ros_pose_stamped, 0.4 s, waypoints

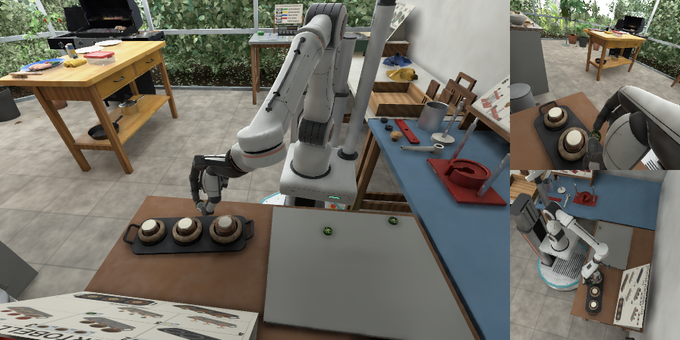R 503 -282 104, 29 -29 -91, -71 -70 0, 8, tips 24 45 155, 25 83 157, 9 64 89, -14 61 80, -31 59 72. Camera 890 -6 580, -75 -22 -63, -25 97 -3
pose: {position: {x: 0.5028, y: -0.2819, z: 0.1038}, orientation: {x: 0.902, y: -0.377, z: 0.195, w: 0.080}}
gripper: {position: 0.0080}
thumb: {thumb_x: 0.0242, thumb_y: 0.0445, thumb_z: 0.1549}
index: {index_x: 0.0254, index_y: 0.0835, index_z: 0.1569}
middle: {middle_x: 0.0095, middle_y: 0.0641, middle_z: 0.0892}
ring: {ring_x: -0.0142, ring_y: 0.0605, ring_z: 0.0797}
little: {little_x: -0.0313, little_y: 0.0594, little_z: 0.0724}

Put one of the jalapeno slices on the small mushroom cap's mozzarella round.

pose: {position: {x: 0.5420, y: -0.3740, z: 0.0953}, orientation: {x: 0.879, y: -0.423, z: 0.197, w: 0.099}}
gripper: {position: 0.0000}
thumb: {thumb_x: 0.0247, thumb_y: 0.0516, thumb_z: 0.1518}
index: {index_x: 0.0266, index_y: 0.0768, index_z: 0.1538}
middle: {middle_x: 0.0095, middle_y: 0.0635, middle_z: 0.0891}
ring: {ring_x: -0.0144, ring_y: 0.0606, ring_z: 0.0800}
little: {little_x: -0.0308, little_y: 0.0594, little_z: 0.0725}
